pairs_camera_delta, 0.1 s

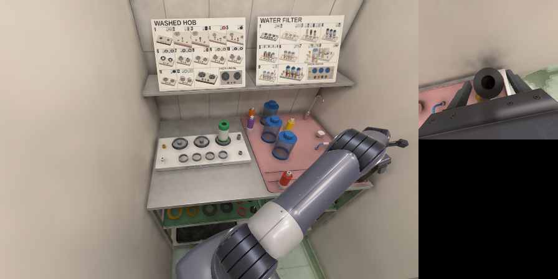R 748 109 774, 57 53 63, 14 69 -71, 80. Base. Camera 738, 0 -71 -70

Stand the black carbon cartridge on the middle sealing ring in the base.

position x=+0 y=+0 z=+0 grip=-33 | base forward=+0 left=+0 turn_left=+0.0
